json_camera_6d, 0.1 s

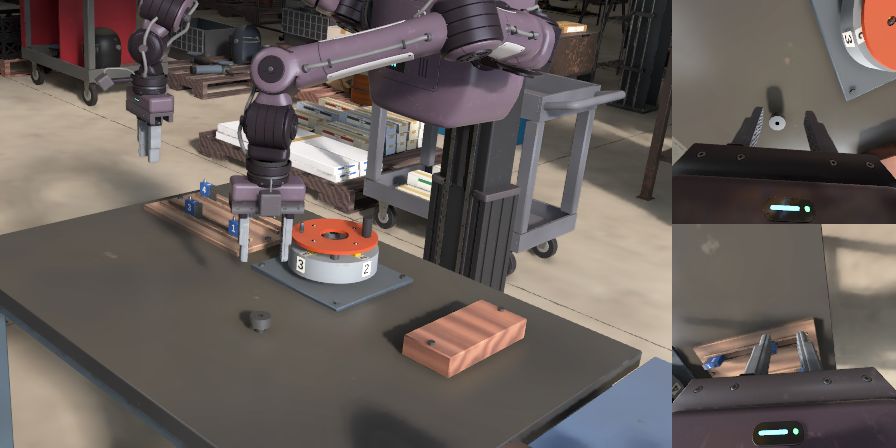R -361 -137 1722, -8 93 36, -59 -33 74, 32. L -113 45 1401, -8 93 36, 98 0 22, 52. Base. Camera 660, 8 -93 -36
{"right": {"position": [-0.361, -0.137, 1.722], "rotation": [-0.807, 0.152, -0.571, -0.586, -0.333, 0.739], "gripper": 0.032}, "left": {"position": [-0.113, 0.045, 1.401], "rotation": [-0.202, -0.369, 0.907, 0.976, -0.003, 0.216], "gripper": 0.052}, "base": [0.000, 0.000, 0.000]}

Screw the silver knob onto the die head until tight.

{"right": {"position": [-0.361, -0.137, 1.722], "rotation": [-0.807, 0.152, -0.571, -0.586, -0.333, 0.739], "gripper": 0.032}, "left": {"position": [-0.111, 0.077, 1.372], "rotation": [-0.307, -0.360, 0.881, 0.949, -0.042, 0.313], "gripper": 0.052}, "base": [0.000, 0.000, 0.000]}
